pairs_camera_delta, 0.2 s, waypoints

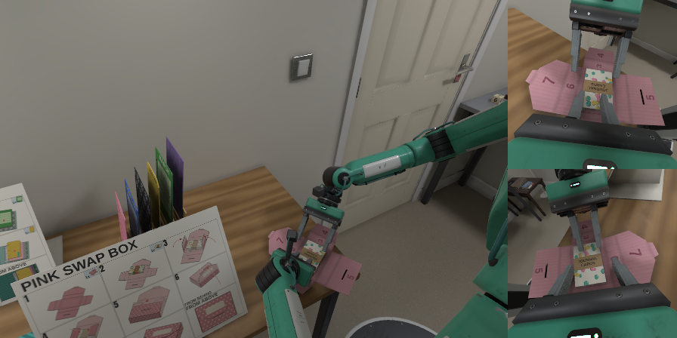R 175 219 901, -38 92 -5, -83 -31 47, 74. L 142 263 869, 45 6 89, 83 35 -44, 30. Base. Camera 781, -1 -78 -62

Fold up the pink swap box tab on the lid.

R: position x=-33 y=-26 z=-1 rotation rx=-2.6 ry=+2.4 rz=-2.9 | L: position x=+0 y=+6 z=+4 rotation rx=-0.7 ry=-0.1 rz=+0.2 | base forward=+0 left=+0 turn_left=+0.0
